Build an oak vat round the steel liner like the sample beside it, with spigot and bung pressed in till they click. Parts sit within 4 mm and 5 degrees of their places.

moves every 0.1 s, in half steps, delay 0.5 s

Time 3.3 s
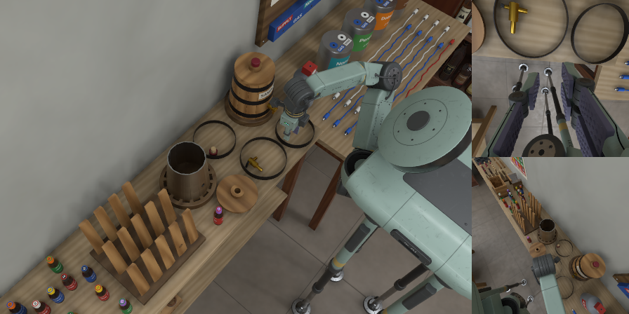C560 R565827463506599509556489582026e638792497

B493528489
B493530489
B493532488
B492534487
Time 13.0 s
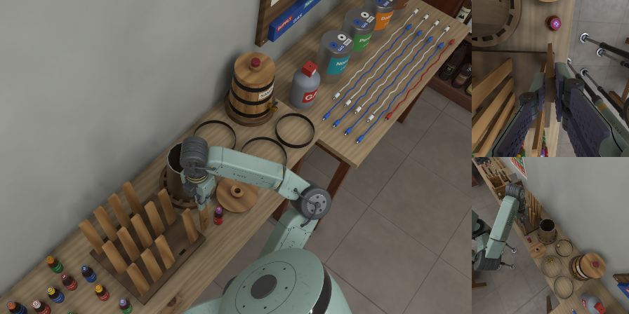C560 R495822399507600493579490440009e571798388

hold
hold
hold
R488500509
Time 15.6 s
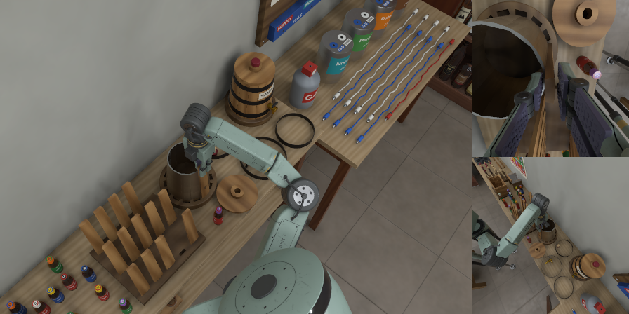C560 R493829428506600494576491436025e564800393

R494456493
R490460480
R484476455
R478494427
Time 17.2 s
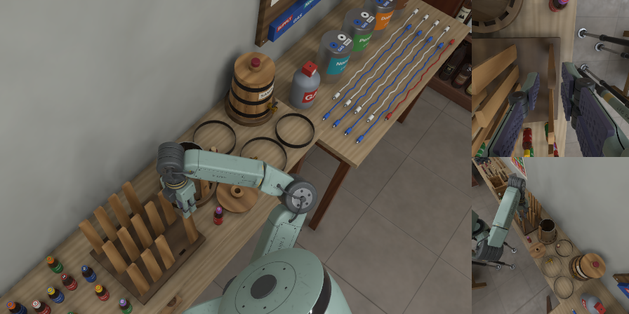C560 R482822390512599491575485436027e560791389

R507542496500500500500
R505538497
R503524497
hold
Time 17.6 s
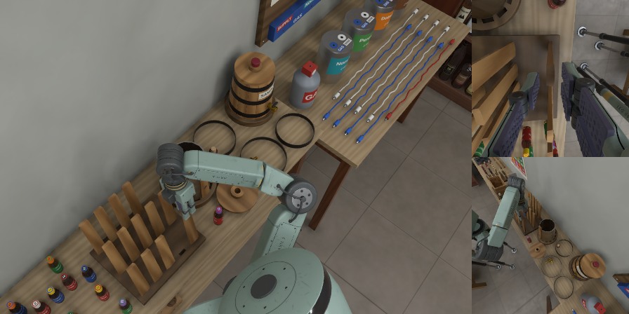C560 R482822390511599491575485436027e560791389

hold
R500500500500500500479
hold
hold
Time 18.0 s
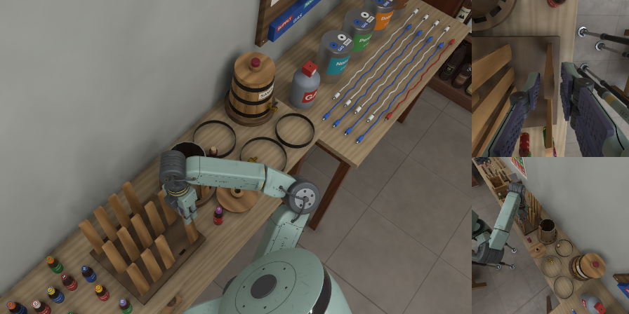C560 R483830389512599490575485436022e563793389

hold
hold
hold
hold
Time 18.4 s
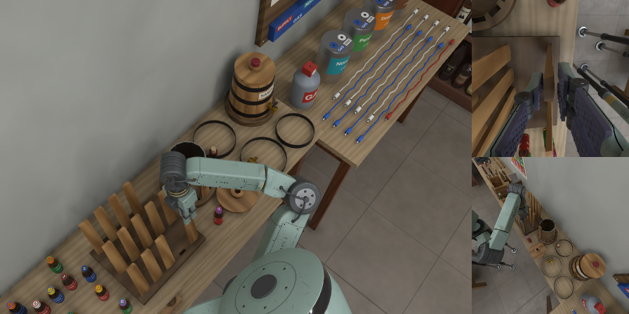C560 R483831389511599490575485436014e563794390

hold
R500498500
R502490499
R501480498501500502500
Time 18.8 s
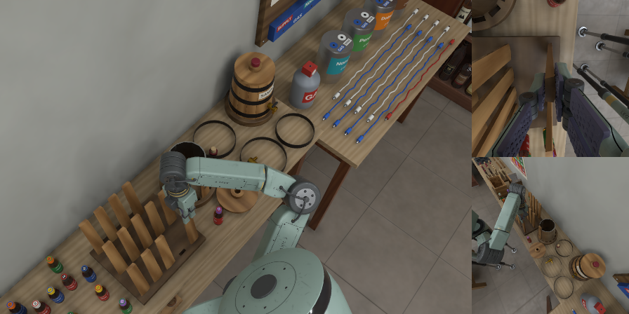C560 R483831389511599490575485436010e563794390

R501476498
R501478498
R502486499
hold
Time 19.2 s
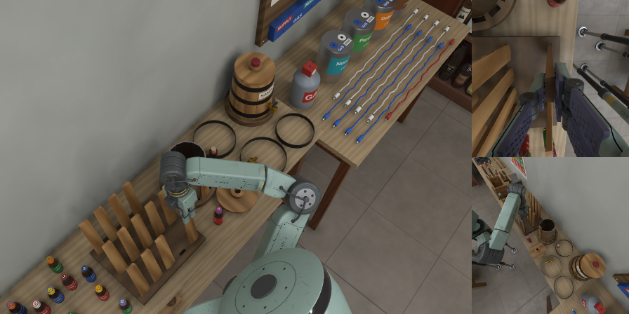C560 R483830389511599490575485436009e563794389

R500500500
hold
R501498502502498499500
R507492511502494501500
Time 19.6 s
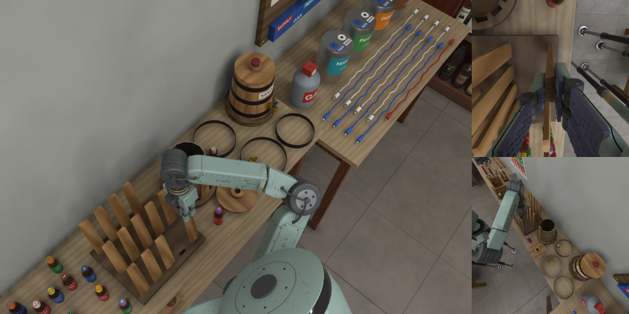C560 R483826388510599491576486436009e563792388

R515486523501488502500e506516509
R528486548501482504500e514532515
R542490571503476503500e523532510
R553494589503470505500e535520493
R559496596503468505500e538506481
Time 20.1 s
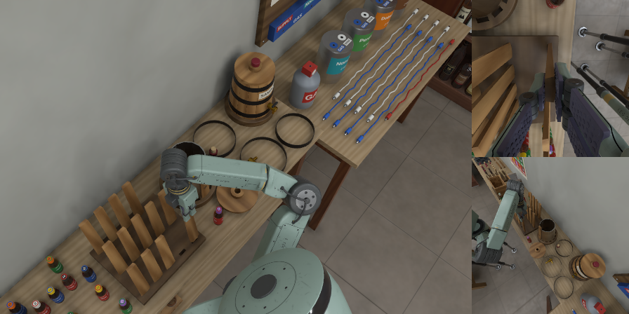C560 R484826389511599491576486437009e563792388

R561498593505468503500e533498477
R556498591504470501500e522496482
R542500594502474499500e503496495
R523502593502480499500e484498510
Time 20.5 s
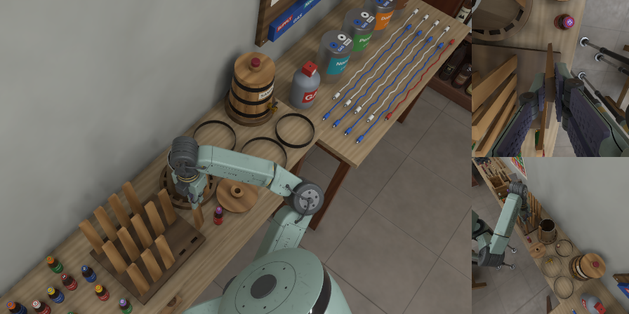C560 R490823400509599494585489448009e566797390

R508502575501488498500e477498515
R499502550502494499500e478498512
R499500525502498499500
R498500509
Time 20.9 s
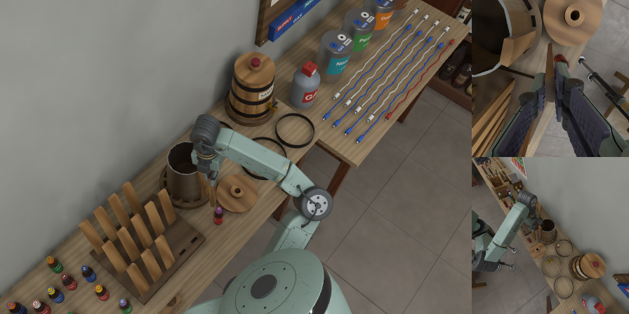C560 R502823419507600497594492468009e572798387

hold
hold
R486502504
R472502505
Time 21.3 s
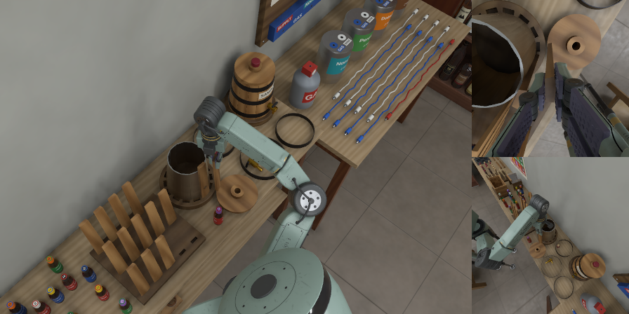C560 R504823433508600497597492475009e569798389

R465502507
R469502506
R483508505
R494512502
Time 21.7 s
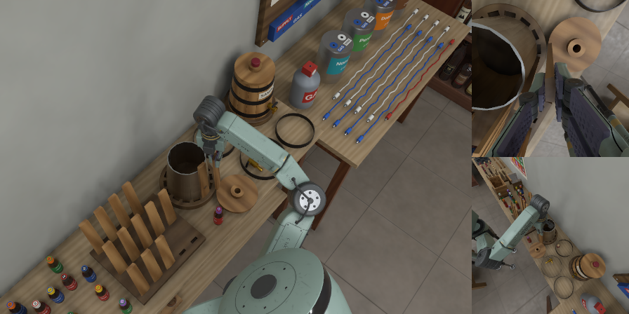C560 R503823433508600498597492475009e568798389

R498516501
R500516500
R500518500
R501516502
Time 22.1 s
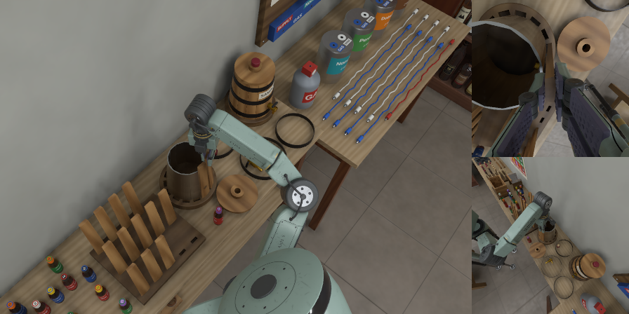C560 R497824435508600498597491475009e563797392

R501510502
hold
hold
R500502500500500500517
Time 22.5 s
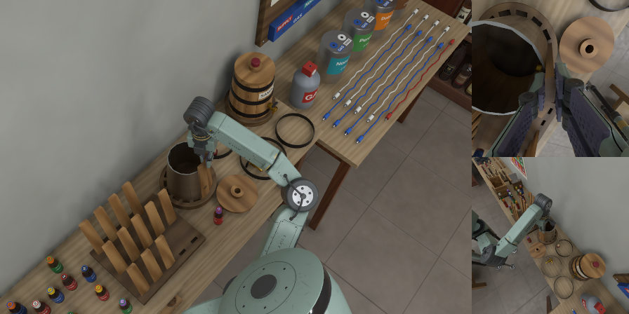C560 R497827435508600498597492475009e564798392

hold
hold
hold
hold
hold
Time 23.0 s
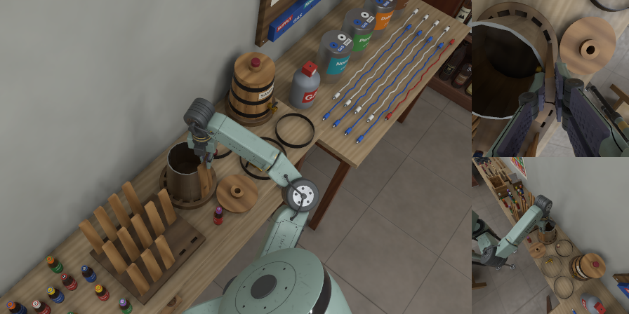C560 R497829435508600498597491475009e564799393

R500490500
R498470501
R492458494
R487460483500502500500
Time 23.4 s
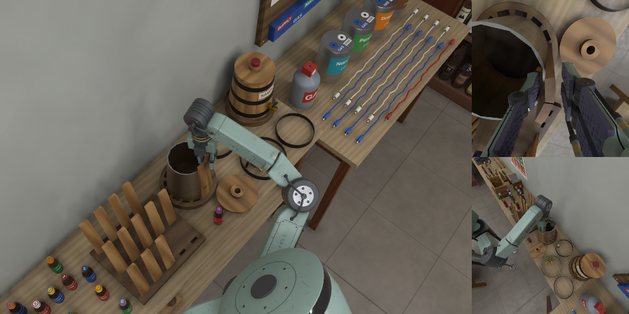C560 R497829435508600498597491475027e564799393

R474474457500508500500
R461490426500516500500
R448502398499522498500
R442504387499528496500e489476489
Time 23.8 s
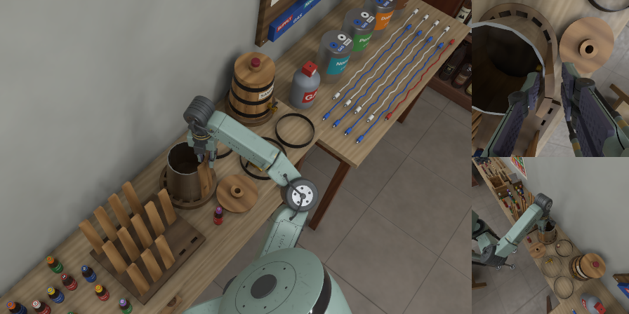C560 R496824435508600498596491475027e562797392

R443504381497532495500e478488502
R443504383495532497500e472498512
R442504379495532497500e463500516
R443502381495528497500e455500518
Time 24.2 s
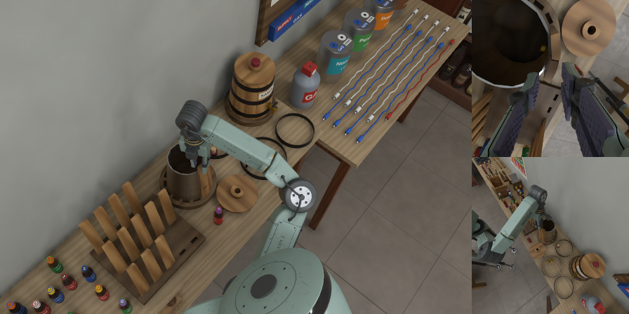C560 R489821421508600497594491466027e561792389

R445502380495522497500e446500521
R446502384495516497500e439500521
R452502401496510499500e441502518
R466502426e452502513
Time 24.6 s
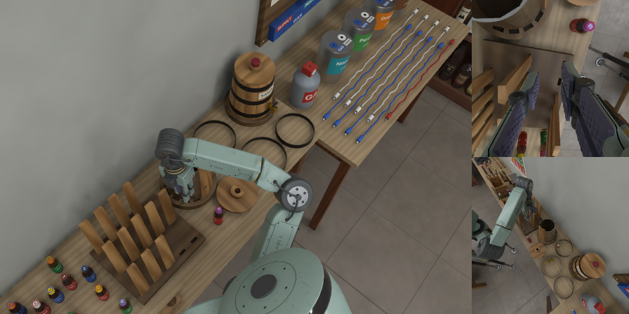C560 R477822397511599494584488446027e556790390

R480502456e469504508
R491500482498500501500e486502504
Re494502502
R500500500
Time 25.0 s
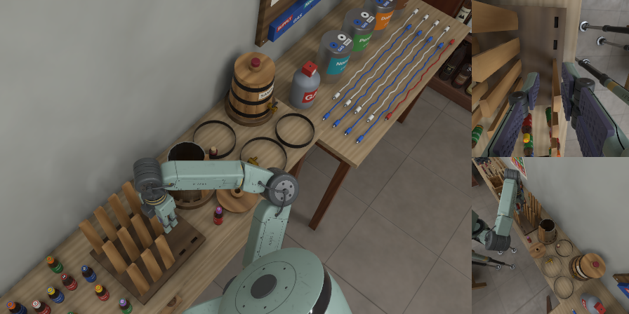C560 R467822376512599491576485437027e547789393

hold
R502510499500500500494
R503526497
R503538497
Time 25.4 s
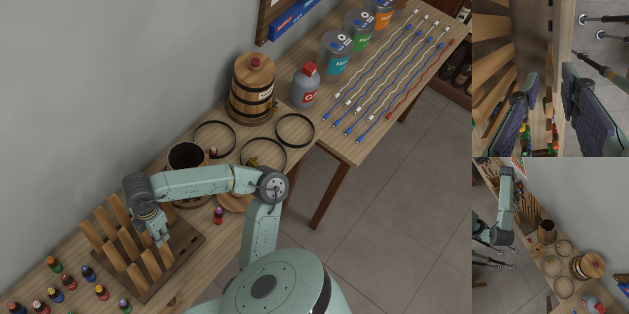C560 R464822368512599490576485436027e540790394

R505542497
R503530495
R503516497
R500504500501500502500
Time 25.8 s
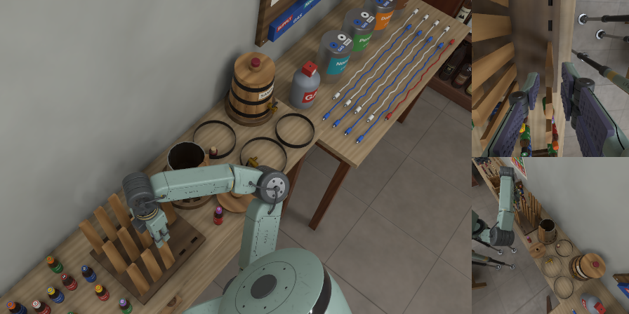C560 R464825368512599490576485437021e541790395

R500500500
R500500500500500500479
hold
hold
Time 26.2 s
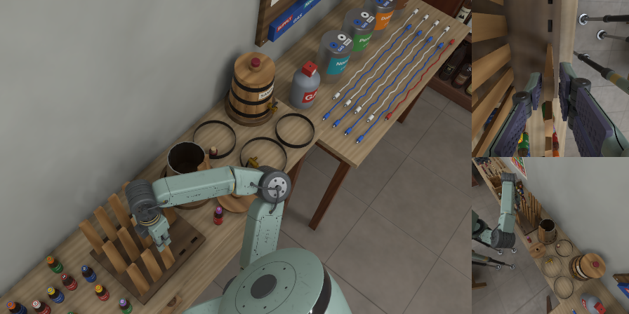C560 R465831367512599490576485437020e542792396

hold
hold
hold
hold
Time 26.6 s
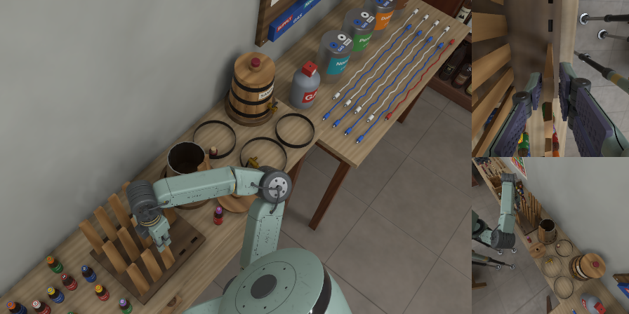C560 R465831367511599490576485436020e542792396

hold
R500494500
R501484498501500502500
R501478498
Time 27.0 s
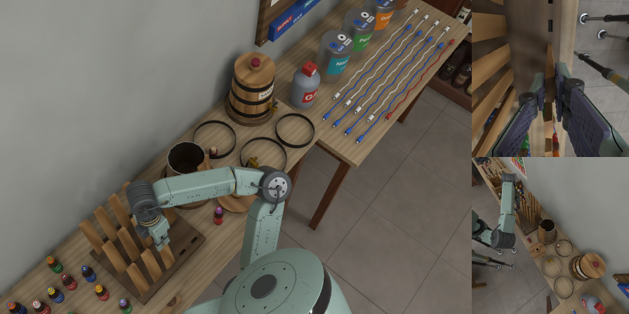C560 R465831367511599490576485436010e542792396

R503476497502500501500e499496496
R502482499
hold
R500498500
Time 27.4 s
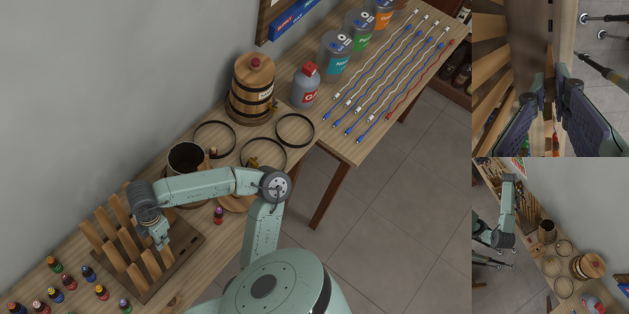C560 R465830367511599490576485436009e542792396

hold
hold
R510492516500492500500
R524484535501484502500
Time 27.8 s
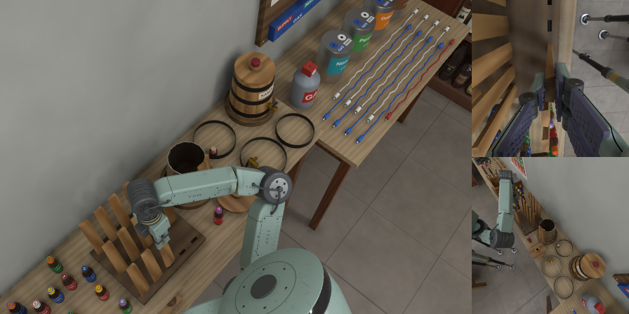C560 R465826367510599491576487436009e542791395

R546484564501476502500
R563490589502470501500e553540513
R574494606502466501500e576524492
R578496612504462501500e586500466
R580496611504460501500e583488455
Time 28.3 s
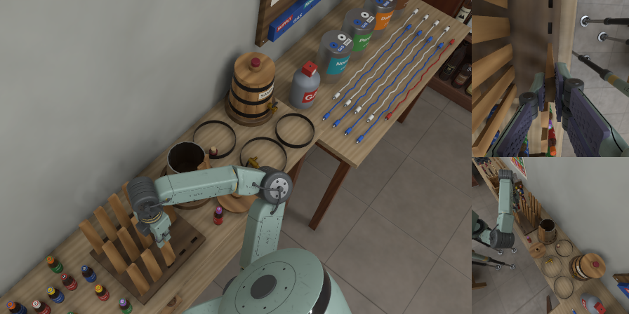C560 R467825369510599492578487439009e543792395

R579496609504458501500e571490456
R579496609504456501500e560496463
R577498610504456501500e547500469
R573498611502456499500e534500478
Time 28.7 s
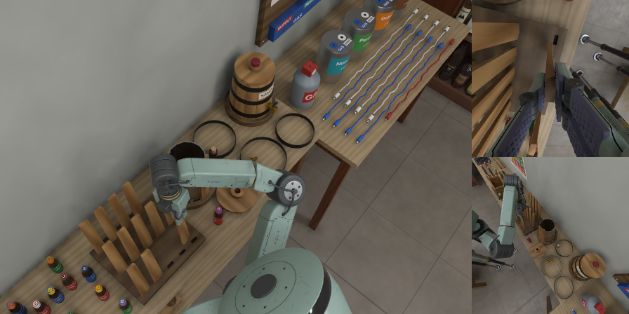C560 R481823390510599495591489460009e558798395

R565500611499458498500e516500490
R537502612500464500500e488502509
R510504613500472500500e464508528
R490504592502480499500e455506533
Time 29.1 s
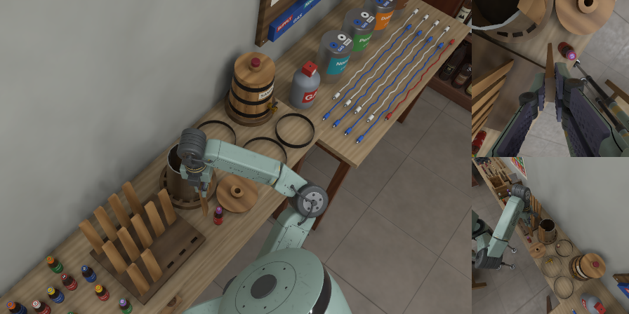C560 R498822412509600500599491489009e571798387

R482504565
R486502533
hold
hold
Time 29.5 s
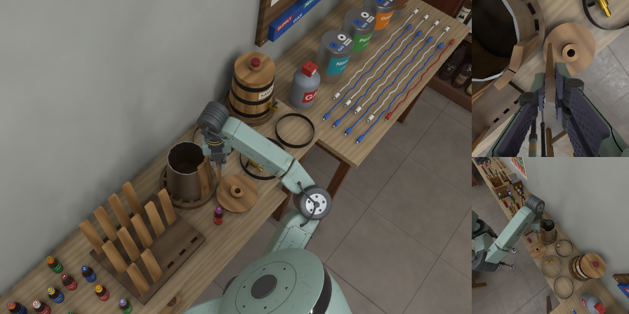C560 R506823435508600500599492515009e570799389

R500498500500498500500
hold
R498500501
hold
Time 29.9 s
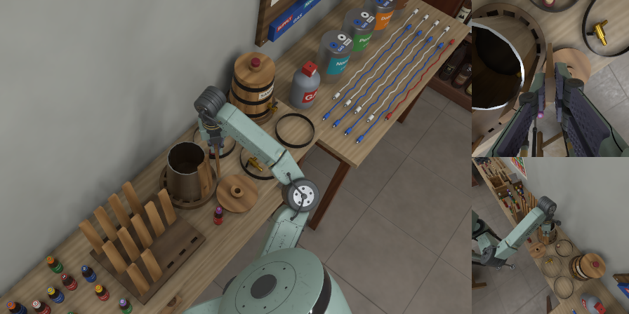C560 R504823444509600501598491519009e564799393

hold
R486500495
R473502493
R466502490
